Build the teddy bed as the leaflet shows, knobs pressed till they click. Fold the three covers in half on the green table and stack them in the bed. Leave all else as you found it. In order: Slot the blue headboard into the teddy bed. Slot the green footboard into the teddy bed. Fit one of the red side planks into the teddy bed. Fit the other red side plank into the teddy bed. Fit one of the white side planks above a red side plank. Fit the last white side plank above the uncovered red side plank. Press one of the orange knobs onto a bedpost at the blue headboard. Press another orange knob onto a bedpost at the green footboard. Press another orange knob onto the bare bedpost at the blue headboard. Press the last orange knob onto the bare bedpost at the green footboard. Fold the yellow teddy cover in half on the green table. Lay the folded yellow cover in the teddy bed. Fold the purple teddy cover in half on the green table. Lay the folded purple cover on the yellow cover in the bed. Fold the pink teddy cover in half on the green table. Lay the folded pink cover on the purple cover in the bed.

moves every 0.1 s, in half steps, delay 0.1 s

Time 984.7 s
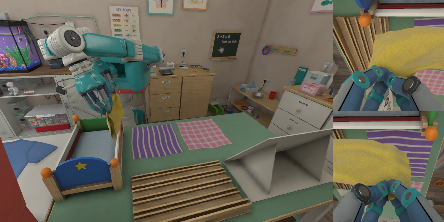C530 R443563401537593494554484583002t500495624i505500626m500510624r491500625e369530444 L453564358537593495424533556000t500501623i509500625m500491626r489500624e467528425

R530520502503498492500 L529524508501498491500
R531526505503500492500 L530528509502500494500
R528532505503500492500 L529534511503500495500
R521536505502500494500 L520536509502500494500
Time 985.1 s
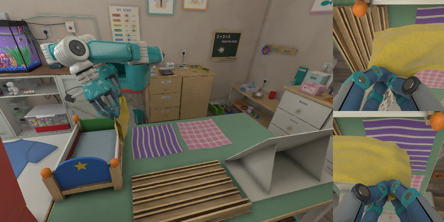C530 R449568402543590497552478583002t500495624i505500626m500510624r491500625e371534443 L458569358542591497426537556000t500501623i509500625m500491626r489500624e472530423

R513534502502500497500 L511536508502498497500
R509534501502498497500 L507534505502498497500
R506534499501498498500 L505534503
R501534498502500501500 L502536504502500501500
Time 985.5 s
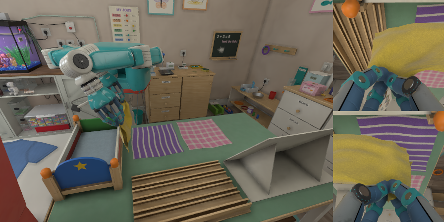C530 R451576402545589499550475583002t500495624i505500626m500510624r491500625e370539443 L460577359545589499426538556000t500501623i509500625m500491626r489500624e476533422

R504534498502500501500 L505534503
R506530499 L504530505
R504522498 L502522504
R503516500 L502516504
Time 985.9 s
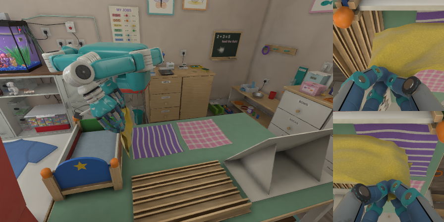C530 R451583402545589500550475583002t500495624i505500626m500510624r491500625e370543442 L460583359545589500426537556000t500501623i509500625m500491626r489500624e477537421

hold
hold
L503500502
hold
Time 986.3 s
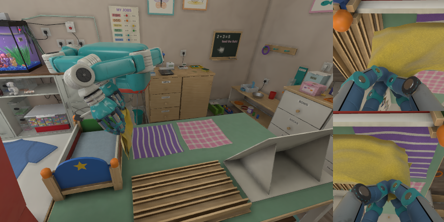C530 R451584402545589500550475583002t500495624i505500626m500510624r491500625e370544442 L460585359545589499426537556000t500501623i509500625m500491626r489500624e477538421

hold
hold
hold
R507500497
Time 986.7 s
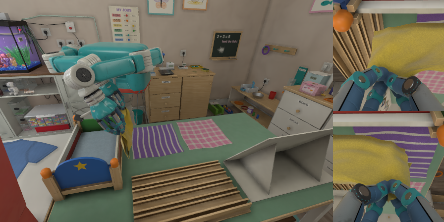C530 R451584402545589500550475583002t500495624i505500626m500510624r491500625e370544442 L460585359545589499426537556000t500501623i509500625m500491626r489500624e477538421

R508498496 L502500504
hold
R506500499
L504500505
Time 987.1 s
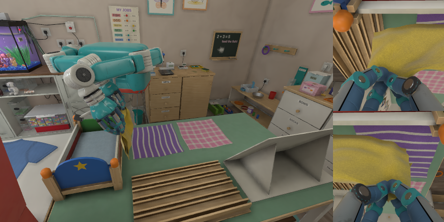C530 R451584402545589499551475583002t500495624i505500626m500510624r491500625e370544442 L460585359545589499426537556000t500501623i509500625m500491626r489500624e477538421

hold
hold
hold
hold
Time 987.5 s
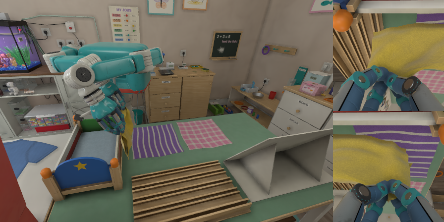C530 R451584402545589499550475583002t500495624i505500626m500510624r491500625e371544442 L460585359545589499426537556000t500501623i509500625m500491626r489500624e477538421

hold
hold
R502504501500500503500 L499504504
R497508500499500504500 L497508505499500504500
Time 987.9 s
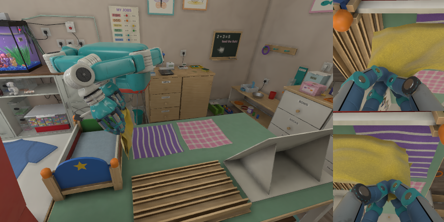C530 R451584402545589500551475583002t500495624i505500626m500510624r491500625e371544442 L460585359545589499426537556000t500501623i509500625m500491626r489500624e477538421

R493512500498500506500 L494514505497500508500
R490516500497500508500 L491516506497500508500
R487520501495500511500 L487520505496500509500
R483522500494500513500 L483522503496500512500
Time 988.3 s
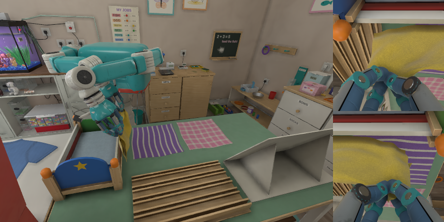C530 R449587402540592498552479583002t500495624i505500626m500510624r491500625e369544442 L457588359540592498424535556000t500501623i509500625m500491626r489500624e479539421

R483522500495500514500 L483522503495500514500
R483522500496500512500 L483522503494502513500
R481520499496500512500 L483520503494502513500
R481520499495500514500 L480520503495500514500
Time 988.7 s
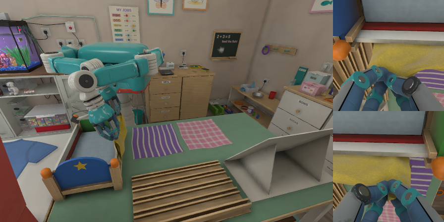C530 R444592402531595494553487584002t500495624i505500626m500510624r491500625e368544442 L453593359532595494422530555000t500501623i509500625m500491626r489500624e483541420

R481520496495500514500 L480520501495500514500
R481520496495500514500 L480520498495500514500
R481518496494500513500 L480520498495500514500
R479518495494500513500 L478520499495500514500
